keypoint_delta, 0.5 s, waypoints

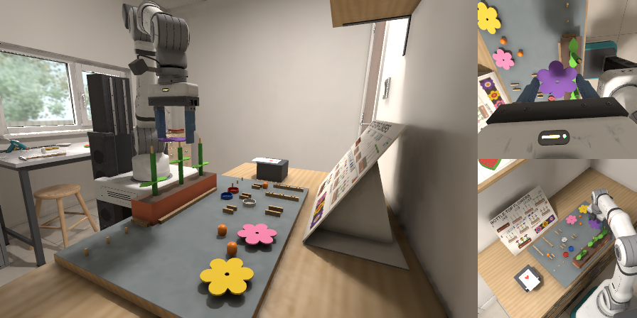R -151 62 522, 1 100 0, -91 1 42, 74. Camera 281, 0 21 98, 100 -2 0

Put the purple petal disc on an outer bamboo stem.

R444502493495500505505500499
